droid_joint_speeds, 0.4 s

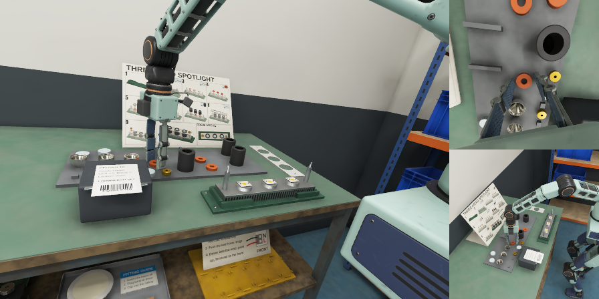R joints -38 61 -18 68 19 55 87, 584 292 30, 0 -1 -100, -94 -35 0, 48. Torso joints 363. Base. Camera -16 397 291, 83 -45 -33, -42 -90 15

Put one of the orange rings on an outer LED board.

[0.00, -0.01, 0.00, 0.03, 0.00, -0.03, 0.00, 0.86, 0.000, 0.000, 0.000, 0.000]
